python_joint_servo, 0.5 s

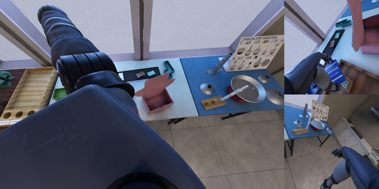R joints 10 133 -42 130 78 -11 43, 378 -440 423, 0 0 -100, 100 0 0, 96, tips 15 -12 123, 21 106 124, 4 106 125, -13 107 122, -28 104 102. L joints -21 90 -70 127 -37 -63 144, 164 420 142, 0 0 -100, -87 -49 0, 75, tips 14 -1 125, 24 -92 125, 6 -92 125, -10 -43 56, -22 -42 51. Torso joints 897. Base. Head 54 64. Camera 87 50 807, 26 35 -90, 81 -59 0
right.servo_j([0.172, 2.316, -0.733, 2.271, 1.359, -0.185, 0.753])
right.gripper.move(0.096)
right.move_thumb(0.015, -0.012, 0.123)
right.move_index(0.021, 0.106, 0.124)
right.move_middle(0.004, 0.106, 0.125)
right.move_ring(-0.013, 0.107, 0.122)
right.move_little(-0.028, 0.104, 0.102)
left.servo_j([-0.363, 1.563, -1.220, 2.219, -0.641, -1.105, 2.508])
left.gripper.move(0.075)
left.move_thumb(0.014, -0.001, 0.125)
left.move_index(0.024, -0.092, 0.125)
left.move_middle(0.006, -0.092, 0.125)
left.move_ring(-0.010, -0.043, 0.056)
left.move_little(-0.022, -0.042, 0.051)
torso.move(0.897)
base.move(0.000, 0.000, 0.000)
head.move(0.937, 1.120)

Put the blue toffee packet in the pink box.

right.servo_j([0.169, 2.313, -0.729, 2.269, 1.359, -0.189, 0.755])
left.servo_j([-0.276, 1.314, -1.213, 2.337, -0.665, -1.057, 1.832])
left.gripper.move(0.061)
left.move_thumb(0.015, -0.011, 0.125)
left.move_index(0.024, -0.087, 0.126)
left.move_middle(0.006, -0.086, 0.125)
left.move_ring(-0.010, -0.044, 0.056)
